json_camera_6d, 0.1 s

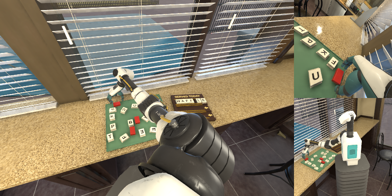R -222 20 839, 0 70 72, -95 23 -23, 61, tips 15 9 124, 24 85 126, 6 85 125, -10 40 66, -22 39 59. Base. Head -56 46. Camera 676, 0 -69 -72
{"arm": {"position": [-0.222, 0.020, 0.839], "rotation": [0.325, 0.680, -0.658, -0.946, 0.233, -0.226], "gripper": 0.061, "thumb": [0.015, 0.009, 0.124], "index": [0.024, 0.085, 0.126], "middle": [0.006, 0.085, 0.125], "ring": [-0.010, 0.040, 0.066], "little": [-0.022, 0.039, 0.059]}, "base": [0.000, 0.000, 0.000], "head": [-0.978, 0.800]}

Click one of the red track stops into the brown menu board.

{"arm": {"position": [-0.224, 0.021, 0.840], "rotation": [0.325, 0.680, -0.657, -0.946, 0.233, -0.227], "gripper": 0.061, "thumb": [0.015, 0.009, 0.124], "index": [0.024, 0.085, 0.126], "middle": [0.007, 0.085, 0.125], "ring": [-0.010, 0.040, 0.065], "little": [-0.021, 0.039, 0.059]}, "base": [0.000, 0.000, 0.000], "head": [-0.975, 0.800]}
